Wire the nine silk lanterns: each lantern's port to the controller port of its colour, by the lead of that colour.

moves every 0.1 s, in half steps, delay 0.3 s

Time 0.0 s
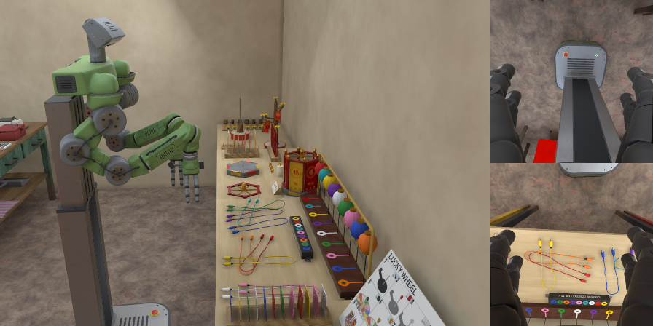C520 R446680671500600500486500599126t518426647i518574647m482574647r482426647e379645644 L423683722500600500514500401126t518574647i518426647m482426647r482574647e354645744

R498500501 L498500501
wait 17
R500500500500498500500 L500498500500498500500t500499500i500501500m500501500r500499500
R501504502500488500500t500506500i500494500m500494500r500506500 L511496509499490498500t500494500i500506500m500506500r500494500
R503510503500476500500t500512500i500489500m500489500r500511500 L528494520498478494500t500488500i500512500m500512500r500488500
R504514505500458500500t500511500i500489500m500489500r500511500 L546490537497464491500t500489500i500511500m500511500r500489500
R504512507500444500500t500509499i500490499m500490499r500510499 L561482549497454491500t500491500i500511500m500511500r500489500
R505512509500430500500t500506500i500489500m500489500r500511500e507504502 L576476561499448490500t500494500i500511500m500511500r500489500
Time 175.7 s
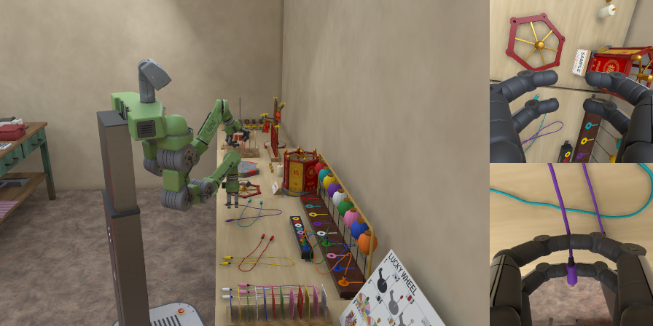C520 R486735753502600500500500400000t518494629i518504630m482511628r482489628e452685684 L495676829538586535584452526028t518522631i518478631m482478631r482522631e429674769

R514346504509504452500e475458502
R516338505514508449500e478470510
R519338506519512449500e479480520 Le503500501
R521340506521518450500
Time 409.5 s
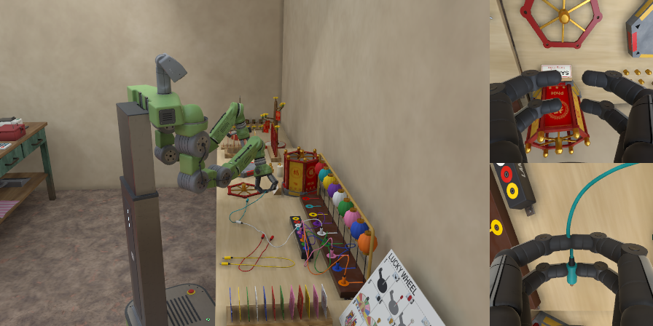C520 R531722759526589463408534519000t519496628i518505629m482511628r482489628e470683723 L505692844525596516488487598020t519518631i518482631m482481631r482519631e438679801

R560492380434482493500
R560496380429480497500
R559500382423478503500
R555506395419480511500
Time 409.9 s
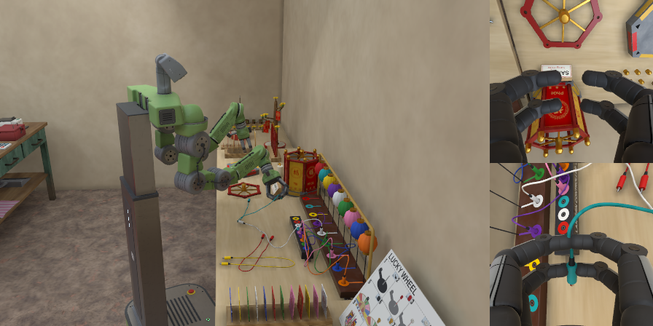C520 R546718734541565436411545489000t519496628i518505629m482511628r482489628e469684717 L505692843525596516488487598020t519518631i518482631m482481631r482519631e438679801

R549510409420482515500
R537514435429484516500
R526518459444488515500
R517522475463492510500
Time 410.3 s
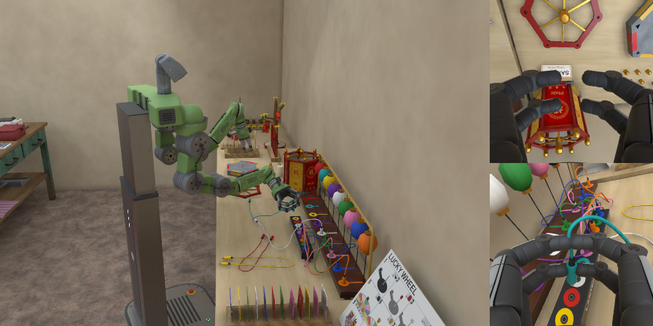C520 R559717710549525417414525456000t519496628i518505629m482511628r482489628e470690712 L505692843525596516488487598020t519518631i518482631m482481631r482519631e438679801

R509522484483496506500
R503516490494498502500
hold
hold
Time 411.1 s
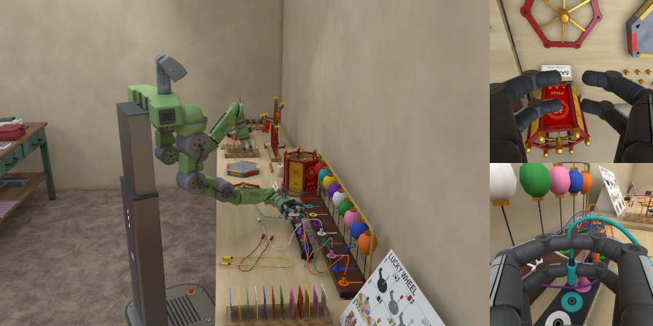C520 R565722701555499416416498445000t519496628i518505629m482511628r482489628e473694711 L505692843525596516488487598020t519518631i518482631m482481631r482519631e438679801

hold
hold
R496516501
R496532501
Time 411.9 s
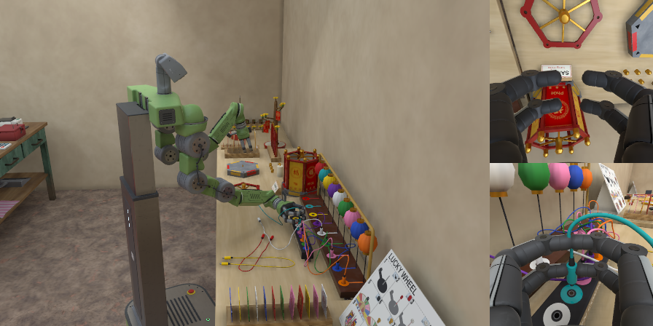C520 R565725702555499416416498445000t519496628i518505629m482511628r482489628e474695711 L505692843525596516488487598020t519518631i518482631m482481631r482519631e438679801

R497512499
R497514499
R497520499e517480513 Le503502501
R497524499
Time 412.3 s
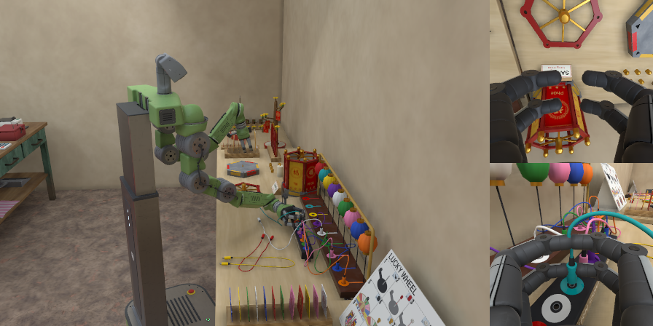C520 R565730702555499416416499445000t519496628i518505629m482511628r482489628e475696713 L505692843525596516488487598020t519518631i518482631m482481631r482519631e438679801

R499518498501500502500m500468474
R497516497
Rr500530474
Rm500468473
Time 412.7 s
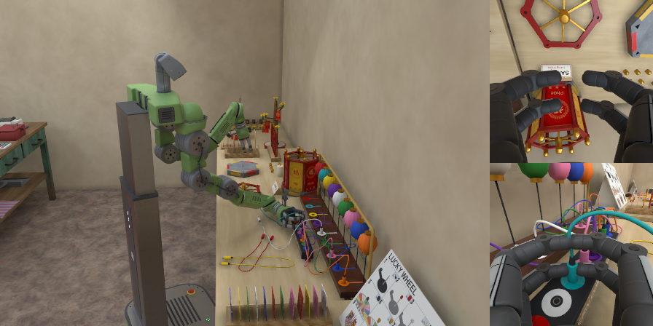C520 R565732702555499416416499445000t519496628i518505629m482511629r482490629e478693714 L505692843525595516488487598020t519518631i518482631m482481631r482519631e438679801

hold
hold
R497510497
R497506497
R497500497
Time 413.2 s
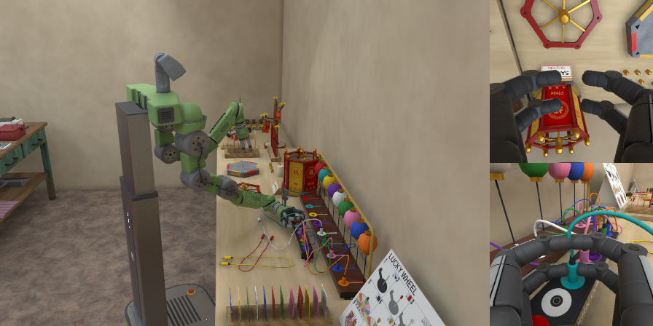C520 R565732702555499417417499445000t519496628i518505629m482511629r482490629e478693714 L504692844525595516488487598020t519518631i518482631m482481631r482519631e438680801

R497496497
hold
hold
R497500499
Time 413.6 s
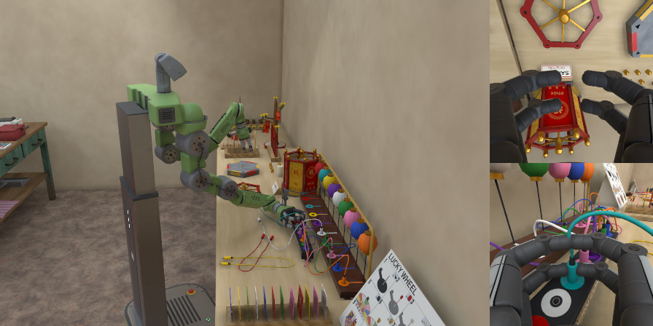C520 R565732702555500417417498445000t519496628i518505629m482511629r482490629e477693714 L505692844525596516488487598020t519518631i518482631m482481631r482519631e438680801

R497502499
R497504499
hold
hold
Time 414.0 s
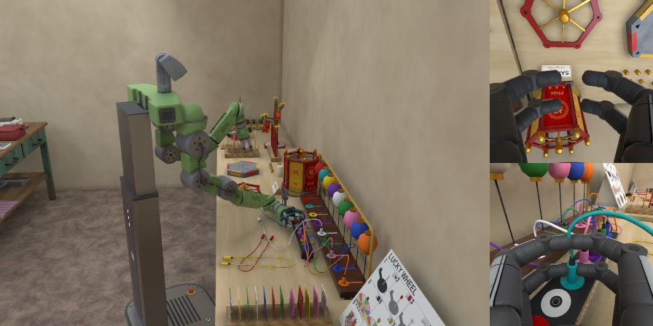C520 R565732702555500416416498445000t519496628i518505629m482511629r482490629e477693714 L505692844525596516488487598020t519518631i518482631m482481631r482519631e438679801

R499500498
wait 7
Rt500519484i500470472m500469474
Rt500511491i500479483m500477484r500522484
Rt500497499i500499496m500494496r500505496
Rt500487503i500513501m500506501r500493501
Rt500486503i500515501m500508501r500491501
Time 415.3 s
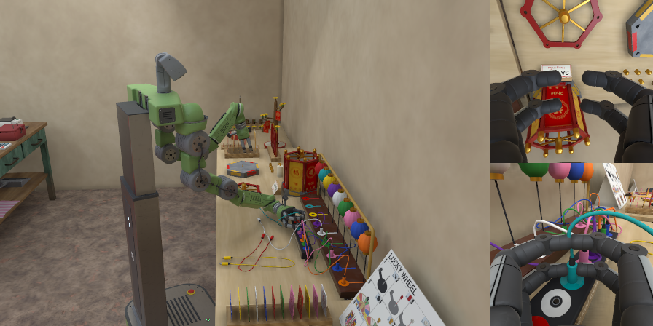C520 R565732702555500416416498445000t519496628i518505629m482511629r482490629e477693714 L505692843525596516488487598020t519518631i518482631m482481631r482519631e438679801

R499498498t500488502i500515502m500508502r500491502
Rt500496500i500506501m500505501r500495501
Ri500501501m500501501r500499501
R496498501t500502500m500499500r500501500
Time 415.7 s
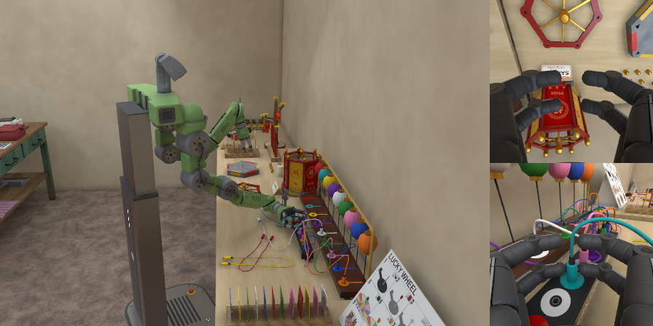C520 R565732702555500416416498445018t519482631i518516630m482517630r482483630e477693714 L505692843525596516488487598020t519518631i518482631m482481631r482519631e438679801

R489500512
R481498525i500499500
R473494539
R468490547
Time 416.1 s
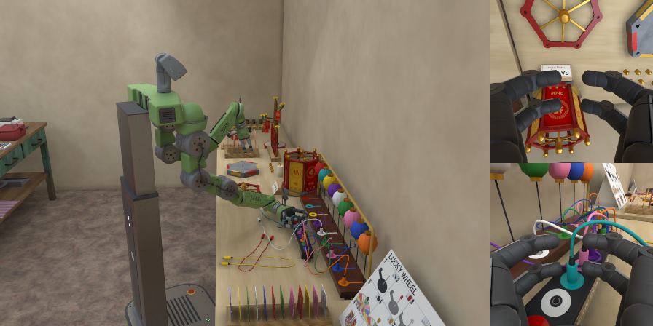C520 R565732702555500416416498445023t519481631i518519631m482519631r482481631e477693714 L505692843525596516488487598020t519518631i518482631m482481631r482519631e438679801

R466480548
R469468545
R474458536
R481456525
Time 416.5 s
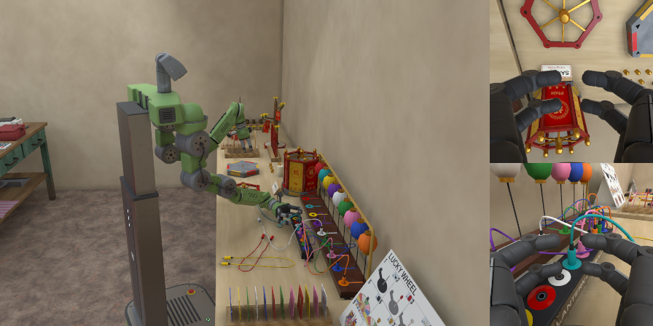C520 R559731711555500417417498445021t519482631i518519631m482519631r482481631e475693717 L505692843525596516488487598020t519518631i518482631m482481631r482519631e438679801

R489472512
R494490502
hold
hold
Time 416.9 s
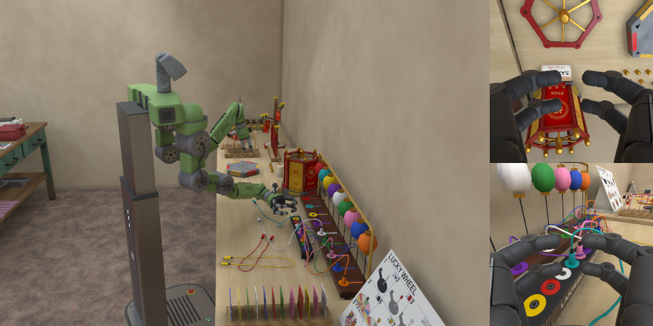C520 R554723718555500417417498445021t519482631i518519631m482519631r482481631e472690719 L505692844525596516488487598020t519518631i518482631m482481631r482519631e438679801

R485486501
R469476502503502503500
R456478494515506520500
R446486485528512537500
R435494484538510550500
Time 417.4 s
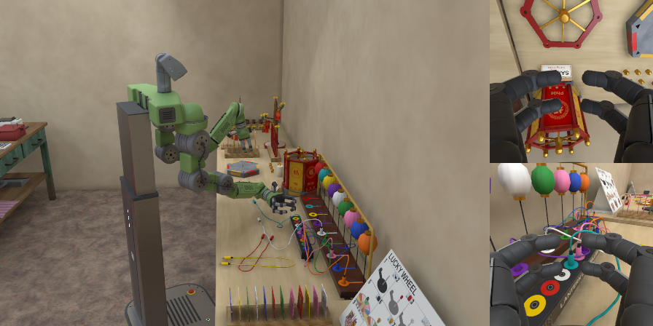C520 R553721719555500416417498445021t519482631i518519631m482519631r482481631e471690718 L505692844525596516488487598020t519518631i518482631m482481631r482519631e438679801

R428500487545508557500
R424506494548504560500e469472458
R425510503550500559500e471488459
R424514511554494558500e472502461
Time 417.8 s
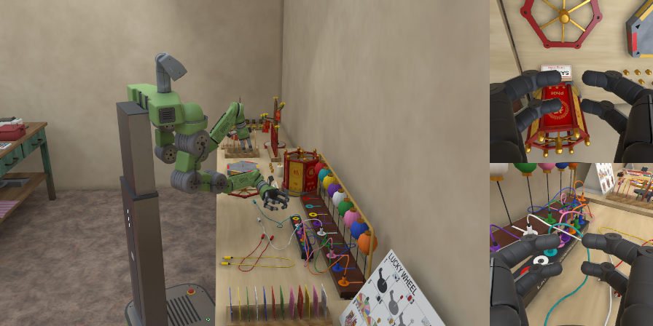C520 R541719717547527416416487448021t519482631i518519631m482519631r482481631e463685711 L505692844525596516488487598020t519518631i518482631m482481631r482519631e438679801

R424516520556490553500
R425520528560484547500
R427524534563480542500
R432532536565476535500
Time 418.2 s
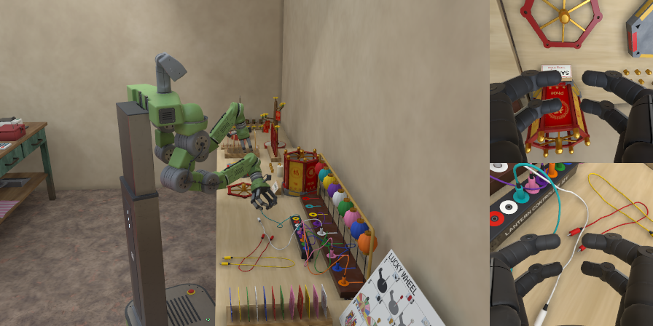C520 R525722718527571435426472439021t519482631i518519631m482519631r482481631e456682701 L505692843525596516488487598020t519518631i518482631m482481631r482519631e438680801

R437538538562472527500
R445544531546478516500
R455550522528486507500
R470548512514494504500e475522481
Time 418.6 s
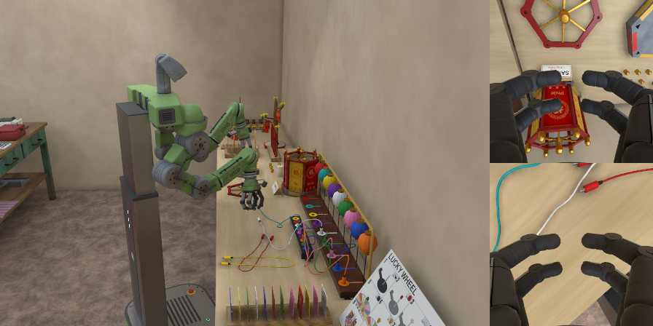C520 R509728726507597476444484418021t519482631i518519631m482519631r482481631e447685692 L505692843525596516488487598020t519518631i518482631m482481631r482519631e438680801

R485538505505498502500e488510489 Le500498500
R494522500
hold
R499500498
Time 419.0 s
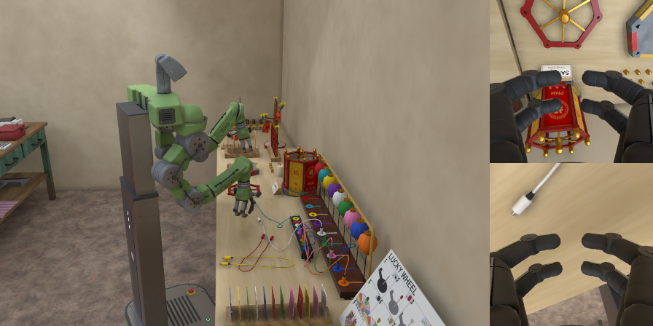C520 R499738732501600500456500410021t519482631i518519631m482519631r482481631e440694686 L505692843525596516488487598020t519518631i518482631m482481631r482519631e438680801

hold
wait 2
R501486508500506500500
R506476523500514500500
R514474548500522500500
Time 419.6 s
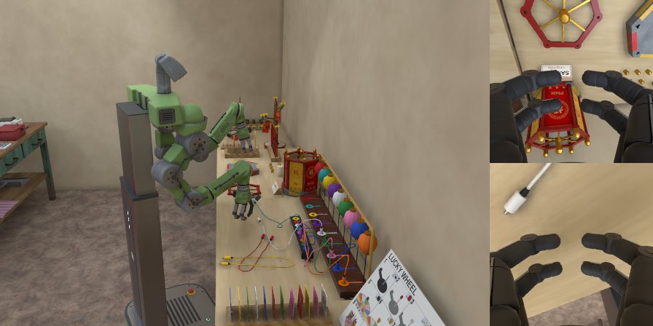C520 R499741732500600500456500410021t519482631i518519631m482519631r482481631e439695685 L505692843525596516488487598020t519518631i518482631m482481631r482519631e438679801

R520478571498528501500
R527482590498532501500
R531486602500536500500e566490570
R533492607502540499500
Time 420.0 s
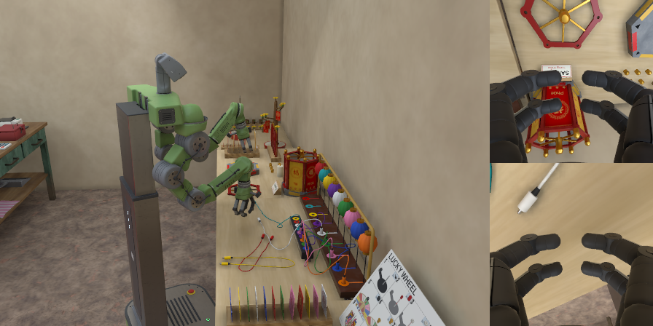C520 R500738735500600500450500414021t519482631i518519631m482519631r482481631e444694689 L505692843525596516488487598020t519518631i518482631m482481631r482519631e438679801

R531496610502542499500
R531502608501544497500
R531506603503548497500
R527512590504546499500
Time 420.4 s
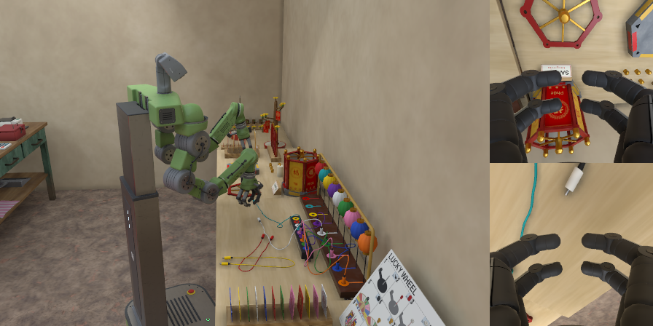C520 R506735758499600498427498432021t519482631i518519631m482519631r482481631e458693704 L505692844525596516488487598020t519518631i518482631m482481631r482519631e438679801

R520516571504540499500
R512524542504526499500
R507526521504514499500
R502516506
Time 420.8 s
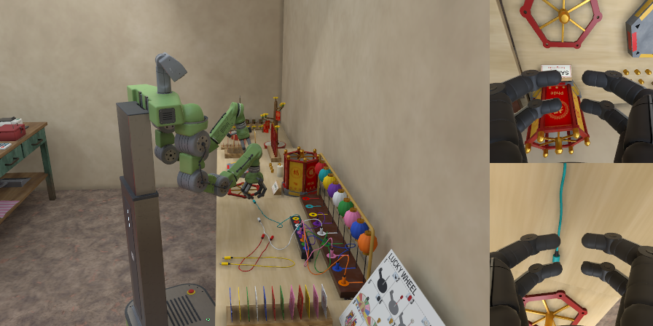C520 R513736780499600498408499460021t519482631i518519631m482519631r482481631e469692721 L505692844525596516488487598020t519518631i518482631m482481631r482519631e438679801

R499504498
R499500496
hold
hold
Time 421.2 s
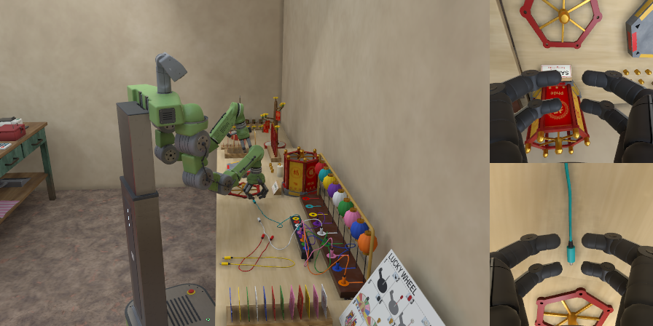C520 R515741787499600499404499472021t519482631i518519631m482519631r482481631e471694726 L505692844525596516488487598020t519518631i518482631m482481631r482519631e437679801

hold
hold
R499500496
hold
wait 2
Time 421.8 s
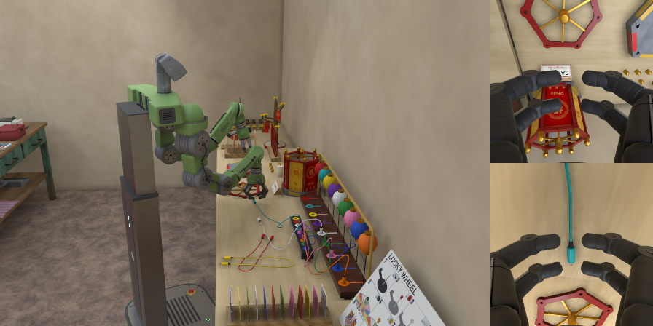C520 R515741787500600500404500472021t519482631i518519631m482519631r482481631e471694725 L505692844525596516488487598020t519518631i518482631m482481631r482519631e438679801

R500516500
R501532502
R502536499
R499532498
R499526498
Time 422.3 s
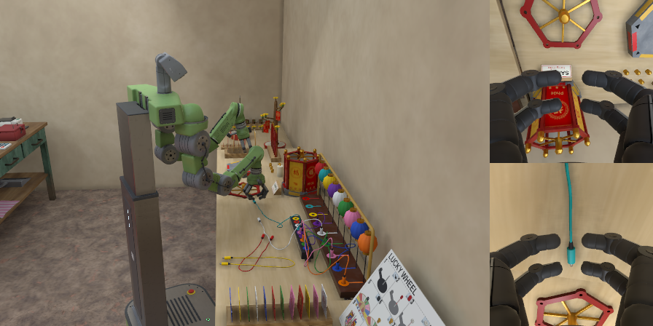C520 R515742787499600500404499472021t519482631i518519631m482519631r482481631e471694725 L505692844525596516488487598020t519518631i518482631m482481631r482519631e438679801

R499518498
R499508498
hold
hold
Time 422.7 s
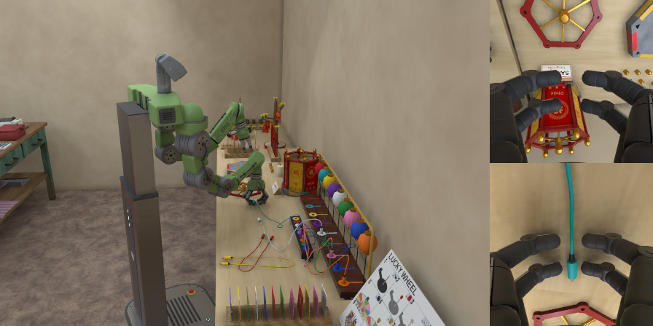C520 R515749787499600500404499472021t519482631i518519631m482519631r482481631e471697725 L505692844525596516488487598020t519518631i518482631m482481631r482519631e438679801

Rt500504500i500495500m500495500r500505500
hold
Rt500504500i500495500m500495500r500505500
Rt500503500i500495500m500495500r500505500
Rt500503500i500495500m500495500r500505500
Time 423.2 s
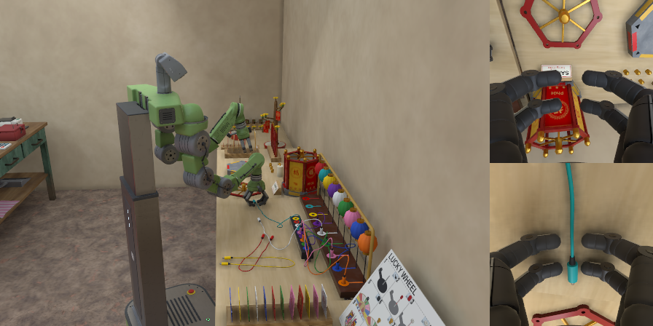C520 R515751787500600500404500472019t519483630i518518631m482518631r482482630e470697725 L505692844525596516488487598020t519518631i518482631m482481631r482519631e438679801

Rt500503500i500495500m500501500r500499500
Rt500503500i500495500m500501500r500499500
Rt500504500i500495500
Rt500504500i500495500
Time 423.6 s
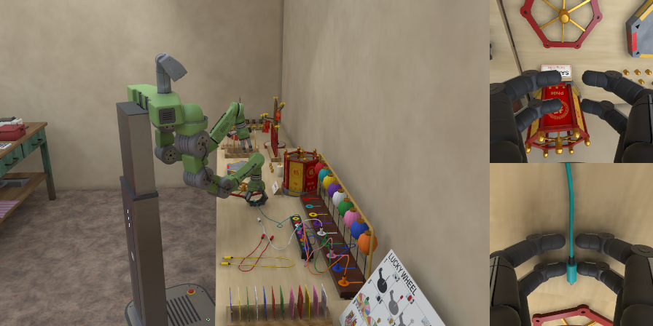C520 R515751787500600500404500472008t519487630i518511631m482513631r482487631e470697725 L505692844525596516488487598020t519518631i518482631m482481631r482519631e438679801

Rt500504500i500495500
Rt500504500i500494500
Rt500505497i500492495m500492496r500508496
Rt500514489i500478483m500478486r500522486
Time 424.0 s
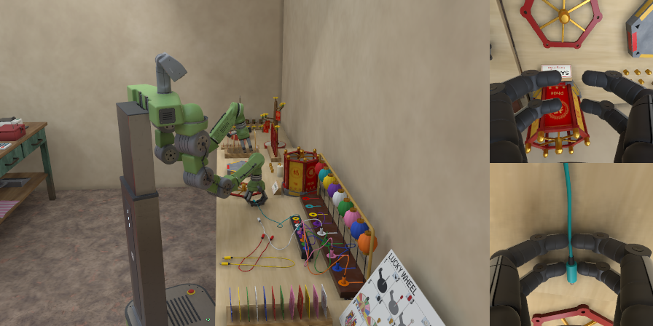C520 R515751787500600500404500472000t519491631i518507631m482514631r482486631e470697725 L505692844525596516488487598020t519518631i518482631m482481631r482519631e438679801

Rt500522480i500469469m500469474r500531474
Rt500522480i500468468m500468472r500532472
Rt499521482i500470471r500531473
Rt498520484i500471472m500469474r500531474
